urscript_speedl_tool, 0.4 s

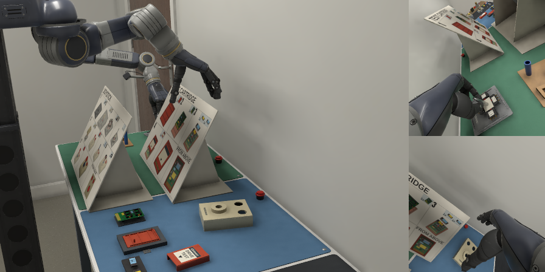R -42 344 1289, 0 100 0, 93 0 37, 96, tips 15 -12 123, 21 106 124, 4 106 125, -13 107 122, -28 104 102. L -207 588 1891, -1 100 -1, -53 0 85, 0, tips 15 -36 124, 16 -56 125, 7 -45 65, -10 -42 58, -21 -42 52. Base. Camera 666, -1 34 94, 100 4 0

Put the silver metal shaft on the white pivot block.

speedl(in_tool([0.000, 0.000, 0.000, 0.00, 0.00, 0.00]), a=5) # right
rq_move(0) # right
set_thumb([0.000, 0.000, 0.000]) # right
set_index([0.000, 0.000, 0.000]) # right
set_middle([0.000, 0.000, 0.000]) # right
set_ring([0.000, 0.000, 0.000]) # right
set_little([0.000, 0.000, 0.000]) # right
speedl(in_tool([0.000, -0.001, 0.000, 0.00, 0.00, 0.00]), a=5) # left
rq_move(242) # left
set_thumb([-0.003, 0.026, 0.004]) # left
set_index([-0.003, -0.025, 0.006]) # left
set_middle([0.000, 0.000, 0.000]) # left
set_ring([0.000, 0.000, 0.000]) # left
set_little([0.000, 0.000, 0.000]) # left
set_base([0.000, 0.000, 0.000])
